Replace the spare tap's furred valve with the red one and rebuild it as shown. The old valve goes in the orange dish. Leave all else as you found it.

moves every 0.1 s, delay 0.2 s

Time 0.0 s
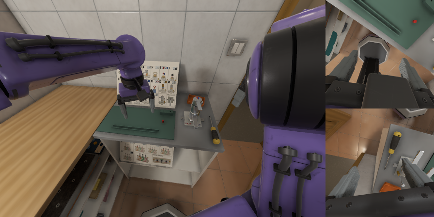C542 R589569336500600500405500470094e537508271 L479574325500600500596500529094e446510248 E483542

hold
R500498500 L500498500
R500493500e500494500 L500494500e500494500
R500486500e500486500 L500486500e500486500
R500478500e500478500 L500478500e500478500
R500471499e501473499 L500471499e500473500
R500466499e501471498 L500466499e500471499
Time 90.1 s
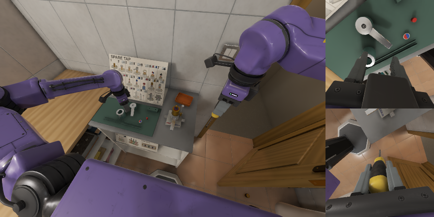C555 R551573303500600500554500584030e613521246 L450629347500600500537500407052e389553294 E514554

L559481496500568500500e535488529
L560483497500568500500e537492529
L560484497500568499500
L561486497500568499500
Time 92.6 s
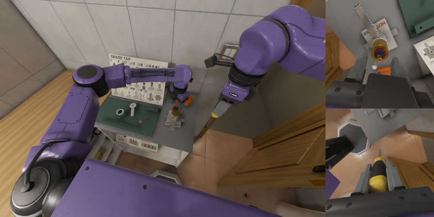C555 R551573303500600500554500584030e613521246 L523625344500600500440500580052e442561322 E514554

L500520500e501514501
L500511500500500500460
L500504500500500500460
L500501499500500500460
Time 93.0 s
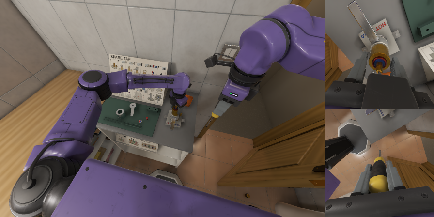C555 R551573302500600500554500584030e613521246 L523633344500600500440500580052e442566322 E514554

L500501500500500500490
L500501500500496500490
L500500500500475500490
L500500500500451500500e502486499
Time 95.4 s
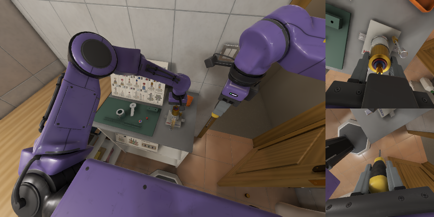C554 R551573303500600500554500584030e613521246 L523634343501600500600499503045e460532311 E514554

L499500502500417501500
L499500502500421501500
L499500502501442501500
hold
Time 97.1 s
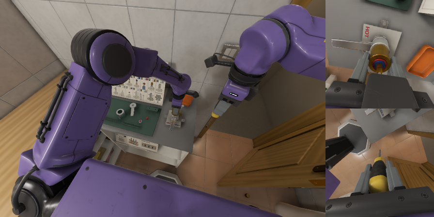C555 R551573303500600500554500584030e613521246 L523634343501600500523500597045e474525300 E514554

L499500501500527501510
L499500501500553501507
L499500501500574501500e476510520
L499500501500581500500
L499500500500582500500
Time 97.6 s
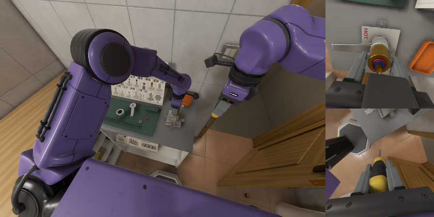C555 R551573303500600500554500584030e613521246 L523634343500600500542500591052e473526301 E514554

L500500500500582500500e472516522
L500500499500582500500
L500500500500582500500
L500500500500582500500e475523519
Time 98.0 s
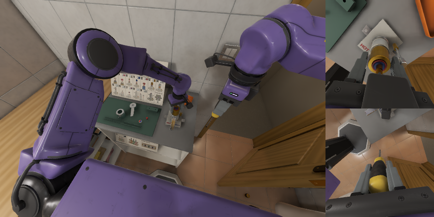C555 R551573303500600500554500584030e613521246 L523633344500600500597500525052e465529308 E514554

L500500500500582500500
L500500500500582500500
L500500500500582500500e480525514
L500500500500582500500
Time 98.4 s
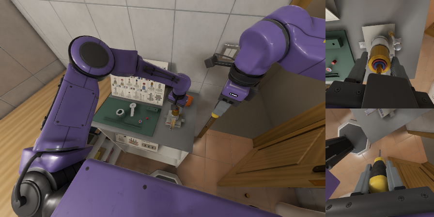C555 R551574303500600500554500584030e613521246 L523634343500600500580500440052e456536314 E514554

L500500500500582500500e483527512
L500500500500582500500
L500501500500582500500e486527509
L500500500500582500500
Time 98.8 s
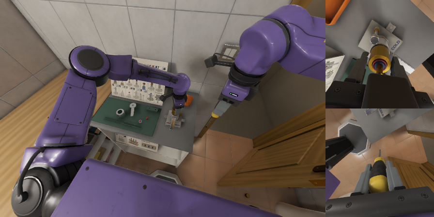C555 R551573303500600500554500584030e613521246 L523633344500600500503500400052e451544318 E514554

L500500500500583500500e489526507
L500500500500583500500
L500500499500582500500e490525505
L500500499500582500500
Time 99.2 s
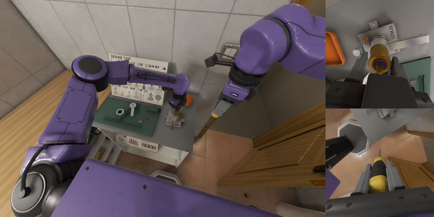C555 R551573303500600500554500584030e613521246 L523633344500600500424500435052e447552320 E514554

L500500499500582500500e494525504
L500500500500582500500
L500500500500574500460
L500501500500533500460e498511501
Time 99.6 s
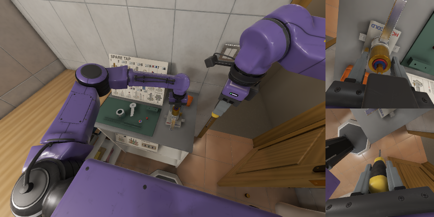C555 R551573303500600500554500584030e613521246 L523634344500600500405500530052e444562322 E514554

L500500500500484500460
L500500500500444500490
L500500500500424500490e505481498
L500500500500419500490
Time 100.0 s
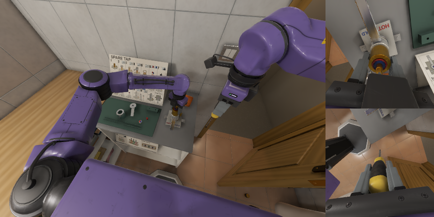C555 R551574303500600500554500584030e613522246 L523634344500600500419500559045e444563322 E514554

L500500500500417500500
L500500500500418500500e508475495
L500500500500417500500e508477495
L500500500501418500500
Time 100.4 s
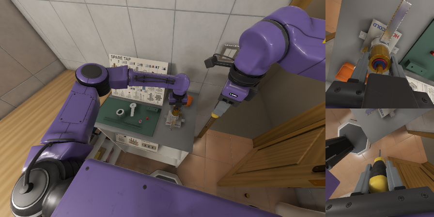C555 R551574303500600500554500584030e613522246 L523634344500600500401500487045e445557322 E514554

L500500500501417500500e511476493
L500500500501417500500
L500500500501417501500e514476491
L500500500500418501500
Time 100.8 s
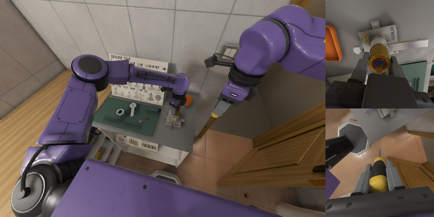C555 R551573303500600500554500584030e613521246 L523634344500600500449500414045e448549320 E514554

L500500501500418501500
L500500501500418500500e519474486
L500500501501417500500
L500500501501417501500e522477484
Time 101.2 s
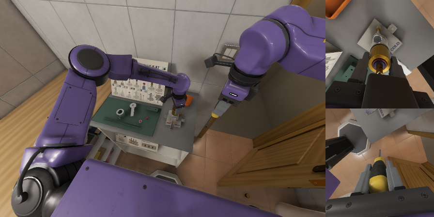C555 R551573303500600500554500584030e613521246 L523633344500600500535500406045e452542317 E514554

L500500501501417501500
L500500501500418501500
L500500502500418501500e526481480
L500500502500418501500
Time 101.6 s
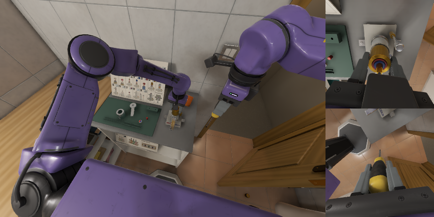C554 R551573303500600500554500584030e613521246 L523633343500600500595499470045e459534312 E514554

L499500502501418501500e527486479
L499500502501418501500
L499500502501422501500
L499500502500442501500
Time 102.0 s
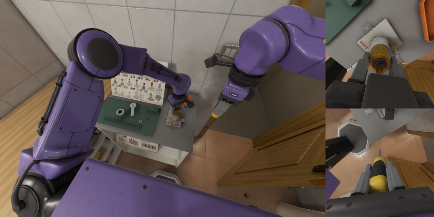C554 R551573303500600500554500584030e613521246 L523633344501600500577500564045e469527304 E514554

hold
L499500502500487501500
hold
hold
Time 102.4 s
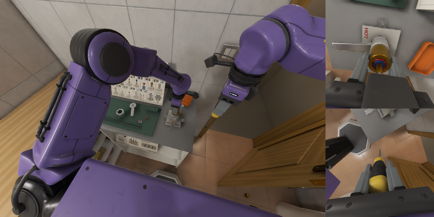C554 R551573303500600500554500584030e613521246 L523633344501600500528500596045e474525300 E514554

hold
L500500501500500500500
hold
hold
hold
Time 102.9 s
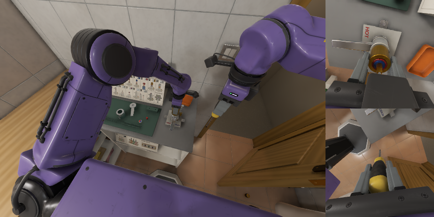C554 R551573303500600500554500584030e613521246 L523633344500600500524500597045e475525300 E514554

L499500501500527500510
L499500501500552501507
L499500501500573501500e475509520
L500500500500581500500
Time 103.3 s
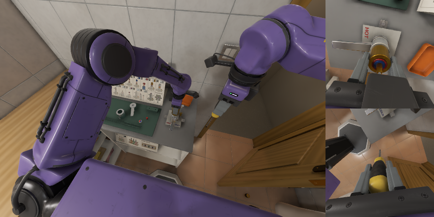C554 R551573303500600500554500584030e613521246 L523633344500600500533500594055e474525300 E514554

L500500500500582500500
L500500500500582500500e472516522
L500500500500582500500
L500500500500582500500
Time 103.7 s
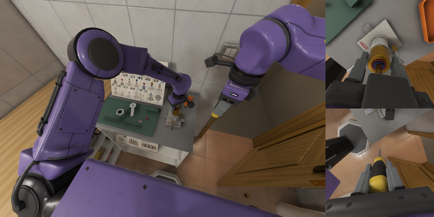C555 R551573302500600500554500584030e613521246 L523633343500600500593500536052e467528306 E514554

L500500500500582500500e475523519
L500500500500582500500
L500500500500582500500
L500500500500583500500e480525514
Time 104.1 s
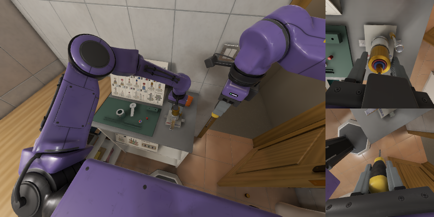C555 R551573302500600500554500584030e613521246 L523633344500600500586500449052e459534312 E514554

L500500500500583500500
L500500500500582500500e483527512
L500500500500582500500
L500500500500582500500e486527510
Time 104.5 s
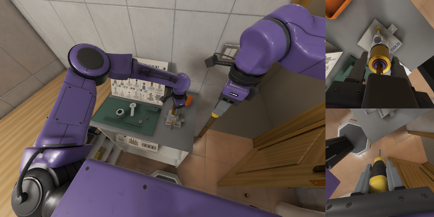C555 R551573303500600500554500584030e613521246 L523633344500600500503500400052e451544318 E514554

L500500500500582500500
L500500499500582500500e489525507
L500500500500582500500
L500500499500582500500e491525505
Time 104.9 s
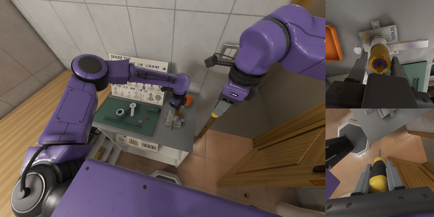C555 R551573303500600500554500584030e613521246 L523633344500600500431500427052e447550320 E514554

L500500500500582500500
L500500500500582500500e491525503
L500500500500583500500
L500500500500574499460
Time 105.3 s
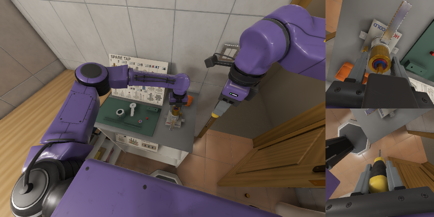C555 R551573303500600500554500584030e613521246 L523633344500600500400500508052e445558322 E514554

L500500500500533500460e498509501
L500500500500484500490
L500500500500444500490e503488499
L500500500500425500490
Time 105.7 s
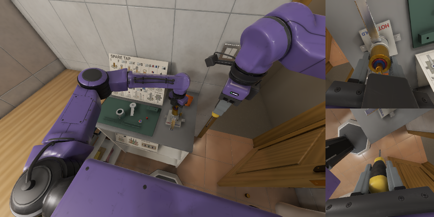C555 R551573303500600500554500584030e613521246 L523633344500600500424500565045e443563322 E514554

L500500500500419500500e505479497
L500500500500418500500
L500500500501417500500e507478496
L500500500501417500500
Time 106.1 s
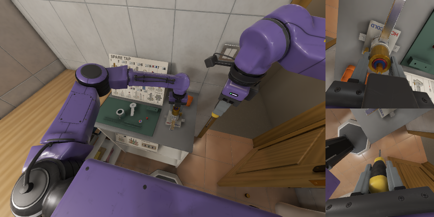C555 R551573303500600500554500584030e613521246 L523633344500600500401500487045e445557322 E514554

L500500500501417500500
L500500500500417500500e512475493
L500500500500417500500
L500500500500418500500e514476491
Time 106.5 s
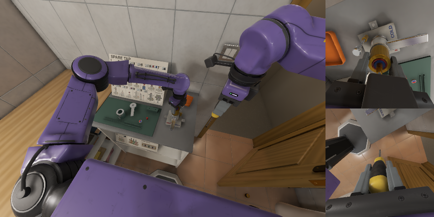C555 R551573303500600500554500584030e613521246 L523633344500600500439500420045e447551320 E514554

L500500500500418500500
L500500501500418500500e517476488
L500500501500417500500
L500500501500417501500e520478486
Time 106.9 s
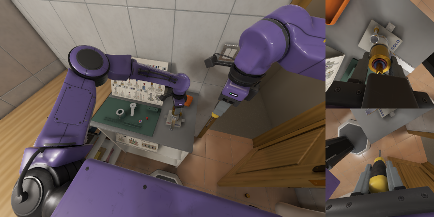C555 R551573303500600500554500584030e613521246 L523633344500600500524500403045e451543318 E514554

L500500501500417501500
L500500501500418501500
L500500502500418500500e525479481
L500500502501418500500
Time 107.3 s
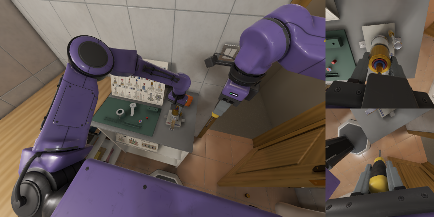C554 R551573303500600500554500584030e613521246 L523633343500600500591500459045e457535313 E514554

L500500502501417501500e526484480
L499500502501417501500
L499500502501417501500
L499499502501422501500
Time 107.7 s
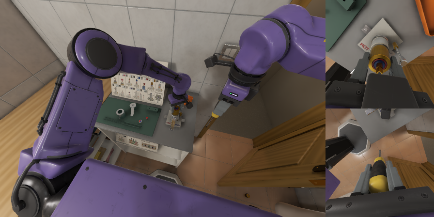C554 R551573303500600500554500584030e613521246 L523633344500600500589500546045e465529307 E514554

L499499502501443501500
hold
L499499502500487500500
hold
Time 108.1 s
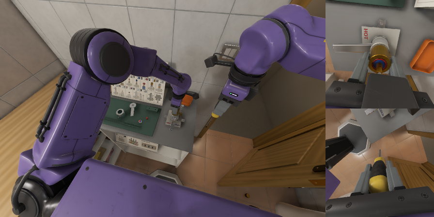C554 R551573303500600500554500584030e613521246 L523633343500600500531500595045e473525301 E514554

hold
hold
L499500501
hold
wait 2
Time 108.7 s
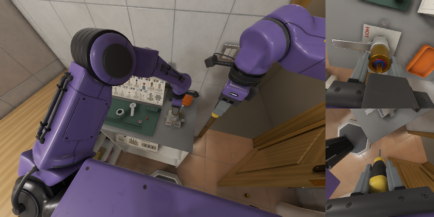C554 R551573303500600500554500584030e613521246 L523633343500600500524500597045e475525299 E514554

L499500501500526500510
L499500501500551500507
L500500500500573500500e475509520
L500500500500581500500
L500500500500582500500
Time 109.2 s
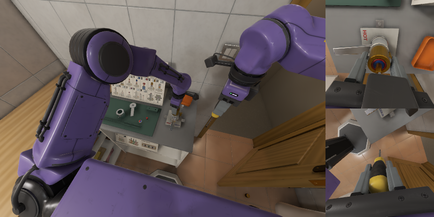C555 R551573303500600500554500584030e613521246 L523633343500600500560500580052e471526302 E514554

L500500500500582500500e472516522
L500500500500582500500
L500500500500582500500e473521521
L500500500500582500500
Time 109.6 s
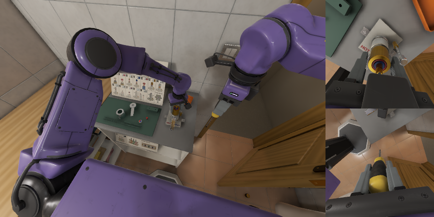C555 R551573303500600500554500584030e613521246 L523633344500600500599500514052e465529307 E514554

L500500500500582500500
L500500500500582500500e478524516
L500500500500582500500
L500500499500582500500e481527514
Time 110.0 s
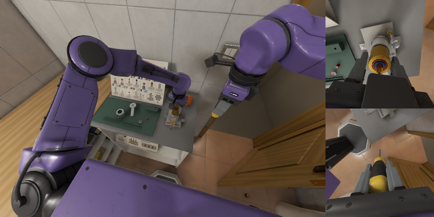C555 R551573302500600500554500584030e613521246 L523633344500600500573500432052e457535313 E514554

L500500500500582500500
L500500500500583500500e485527511
L500500500500583500500
L500500500500582500500e487525508
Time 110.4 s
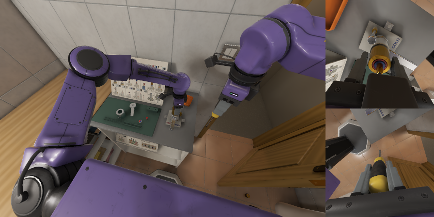C555 R551573303500600500554500584030e613521246 L523633344500600500492500400052e451543318 E514554

L500500499500582500500
L500500500500582500500e489525506
L500500500500582500500
L500500500500582499500e492526505
